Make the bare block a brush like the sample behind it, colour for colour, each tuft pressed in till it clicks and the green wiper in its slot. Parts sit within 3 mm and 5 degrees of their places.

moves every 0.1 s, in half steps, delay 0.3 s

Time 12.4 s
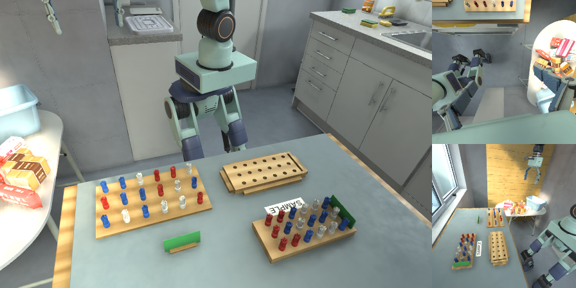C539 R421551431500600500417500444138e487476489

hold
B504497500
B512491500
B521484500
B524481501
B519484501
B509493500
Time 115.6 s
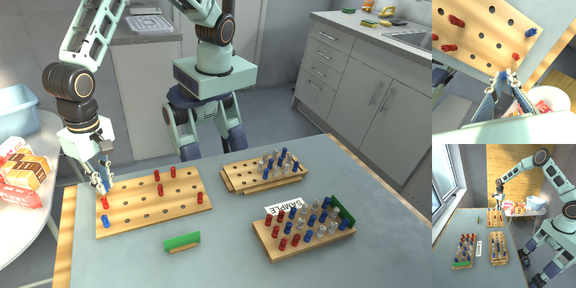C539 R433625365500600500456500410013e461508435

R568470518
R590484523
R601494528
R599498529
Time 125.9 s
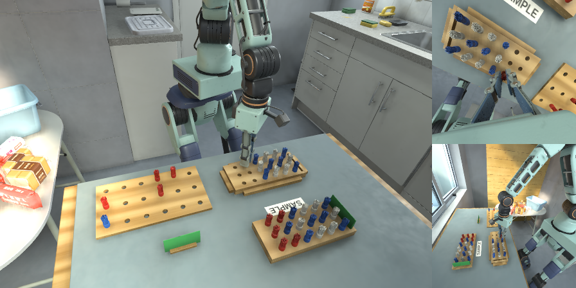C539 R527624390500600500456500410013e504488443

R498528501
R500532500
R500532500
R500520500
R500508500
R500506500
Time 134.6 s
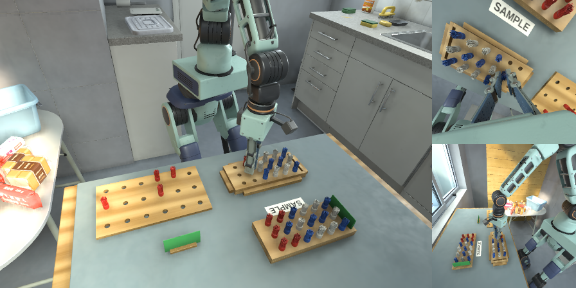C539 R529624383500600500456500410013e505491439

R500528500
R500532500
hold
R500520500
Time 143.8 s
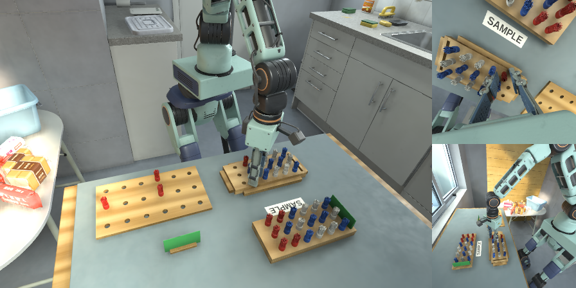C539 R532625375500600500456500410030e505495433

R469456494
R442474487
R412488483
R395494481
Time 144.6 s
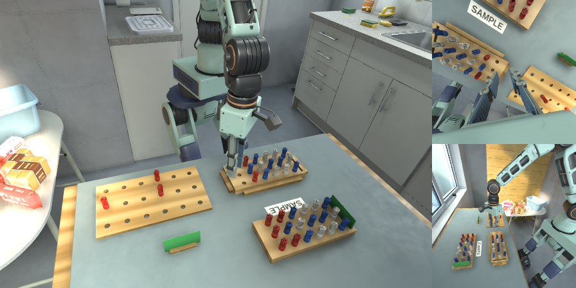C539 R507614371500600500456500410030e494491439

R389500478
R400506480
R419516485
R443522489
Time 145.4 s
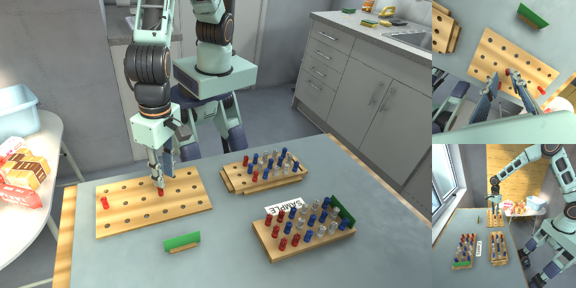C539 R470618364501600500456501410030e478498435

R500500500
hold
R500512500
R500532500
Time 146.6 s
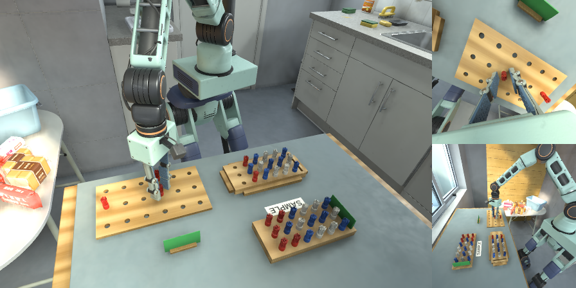C539 R469627364500600500456500410030e476502432

hold
hold
hold
hold
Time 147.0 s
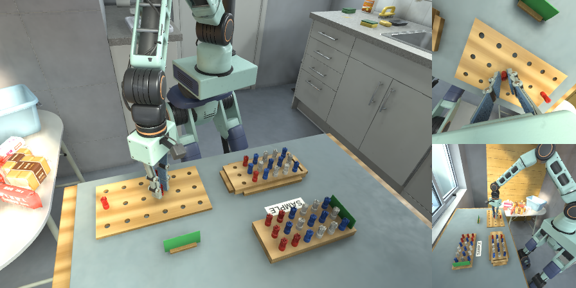C539 R469627364500600500456500410014e476502432

hold
hold
R500472500
R503444500e503476526
R517438505e509472528
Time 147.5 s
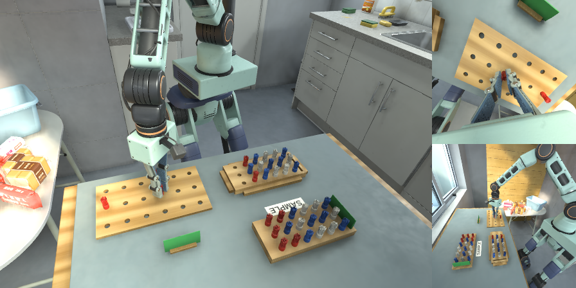C539 R469627364500600500456500410013e476502432

R536452507e519474524
R564470510
R588484515
R596494516
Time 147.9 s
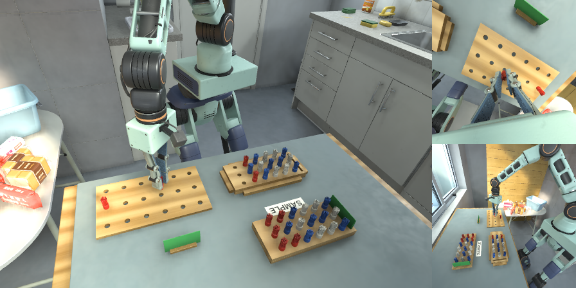C539 R471617364500600500456500410013e479496437

R598498517
R595500517
R596500516
R598500517
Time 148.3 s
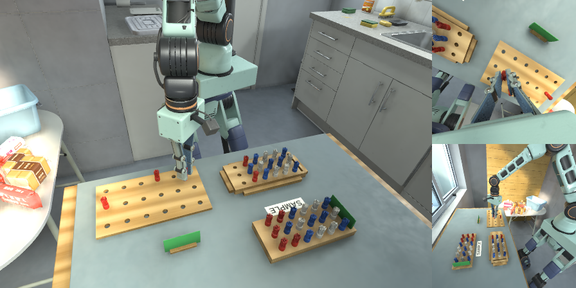C539 R493613367499600500456500410013e488492439

R592502517
R581504515
R564506510
R541512506
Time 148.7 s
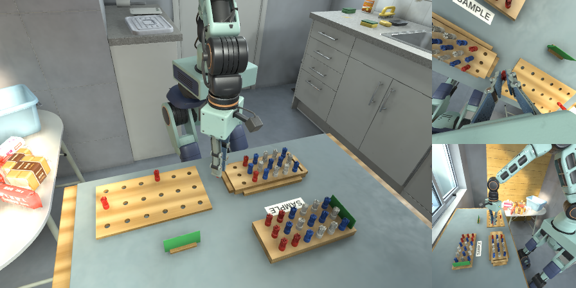C539 R514613371499600500456500410013e497491439

R522520503
R508526501
R501530502
R500530500
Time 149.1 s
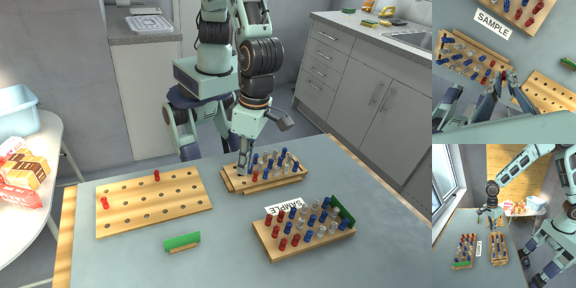C539 R524616372500600500456500410013e501492438

R500528500
R500522500
R500516500
R500510500
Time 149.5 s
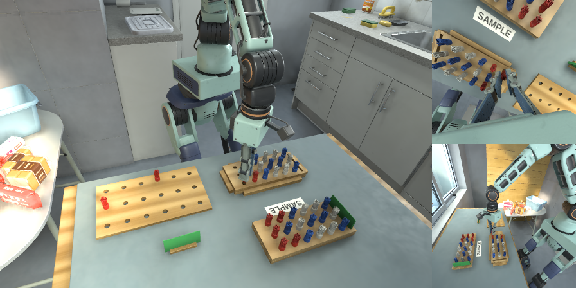C539 R524622372500600500456500410013e502494434

hold
hold
R500516500
R500528500
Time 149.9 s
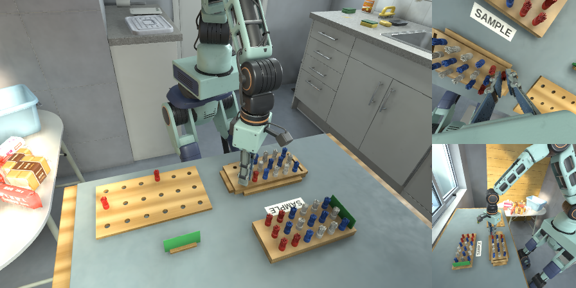C539 R524624372500600500456500410013e502495433

R500534500
hold
R500520500
R500508500
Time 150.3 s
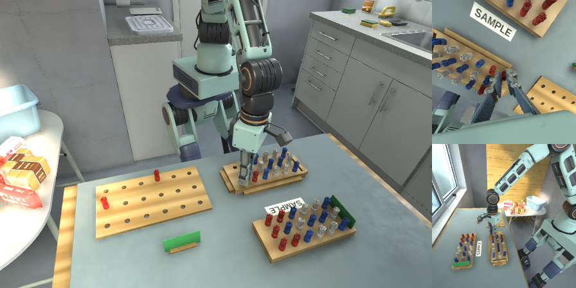C539 R524625373500600500456500410013e502495433

R500506500
hold
hold
R500504500500500500517
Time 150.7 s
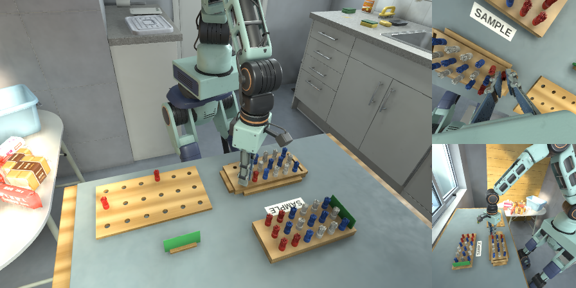C539 R524625372500600500456500410013e502495433

hold
hold
hold
hold
hold
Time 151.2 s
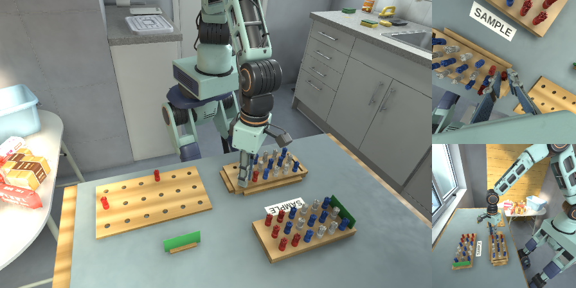C539 R524625372500600500456500410030e502495433

R500486500
R500460500
R490448500
R471456502
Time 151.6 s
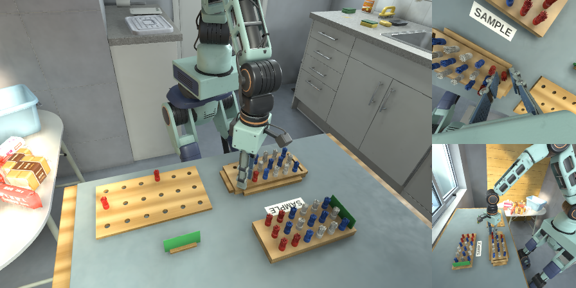C539 R524624373500600500456500410030e502495434

R442474505
R417486504
R400494505
R395498506
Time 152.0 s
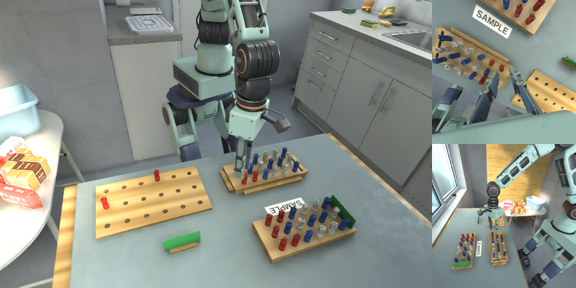C539 R518615373500600500456500410030e499490440

R397500505e453498512
R397500505e453502512
R395500506
R395500506
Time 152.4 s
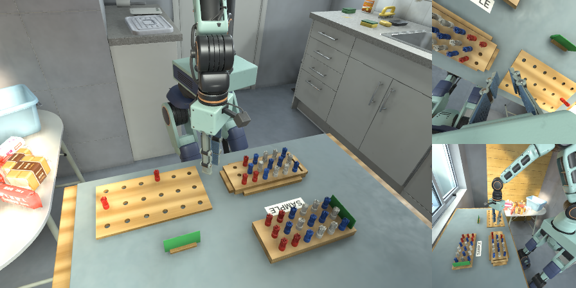C539 R495614374500600500456500410030e489489443

R405506506
R421516504
R444522503
R468522502
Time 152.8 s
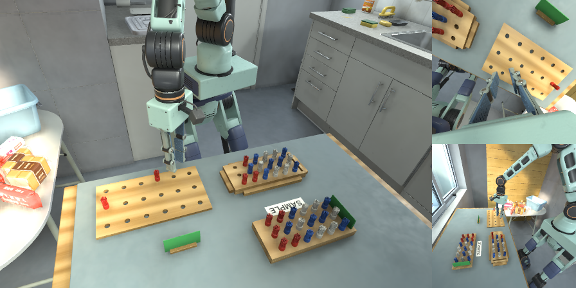C539 R471615376501600500456500410030e480490445

R484516500
R494506499
hold
hold
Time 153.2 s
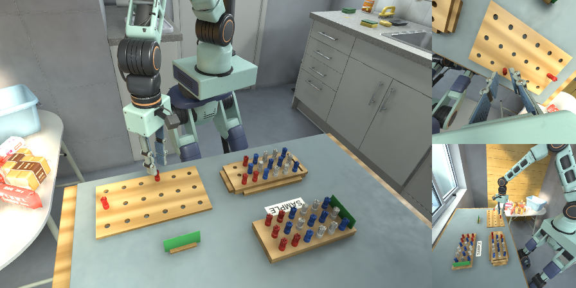C539 R465619377501600500456500410030e476493443

hold
R500522500
R500542500
R500540500
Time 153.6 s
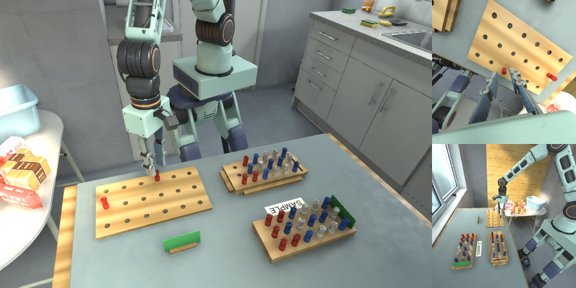C539 R465619377500600500456500410030e476493443

R500526500
R500514500
R500506500
hold
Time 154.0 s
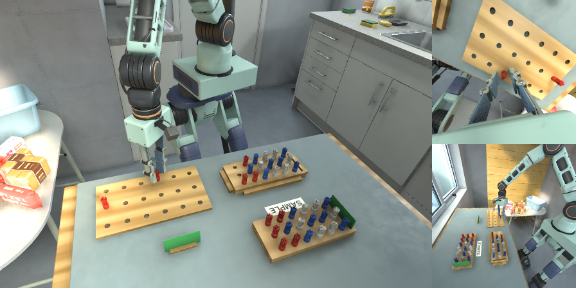C539 R465626377500600500456500410030e474496440

hold
R502500499500500500470
hold
R500500500
hold
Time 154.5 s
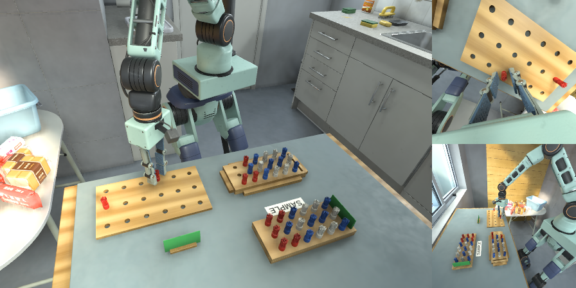C539 R465627377500600500456500410028e474496439

hold
hold
hold
hold
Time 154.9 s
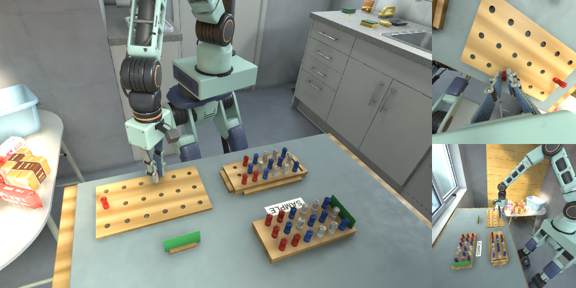C539 R465627377500600500456500410013e474496439

R500470500
R503442500
R517438502
R537454504
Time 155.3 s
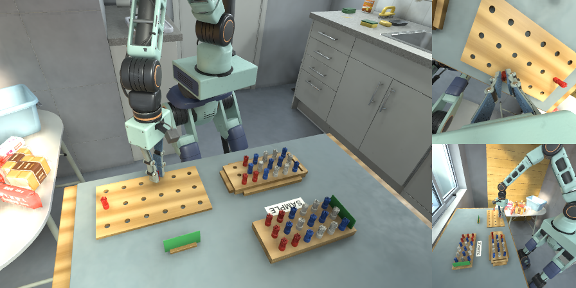C539 R465625377500600500456500410013e475495441

R565472505
R591484505
R601494505
R602498506
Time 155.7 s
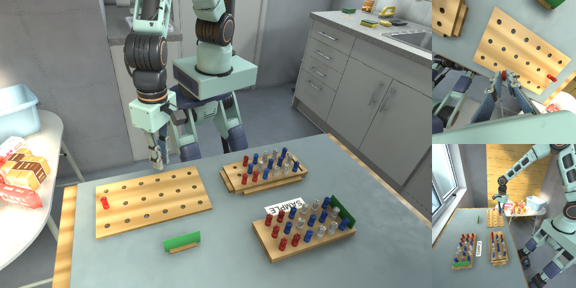C539 R473614377500600500456500410013e481489446

R599500509
R597500507
R597500507
R596502506
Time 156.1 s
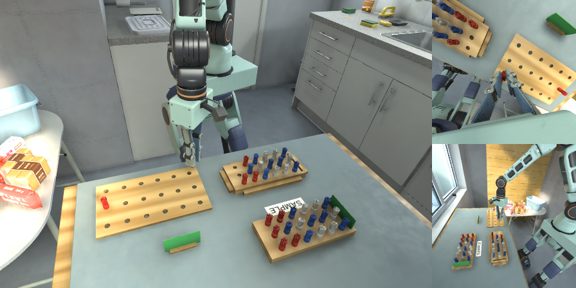C539 R498613379500600500456500410013e490487446

R583504506
R565508505
R541514503
R524518501
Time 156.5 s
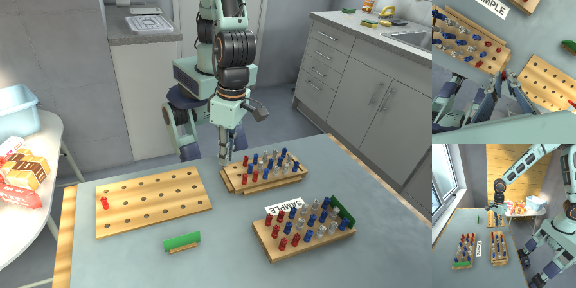C539 R515614380499600500456500410013e498487445

R510526500
R502530499
R500530500
R500526500e494512482
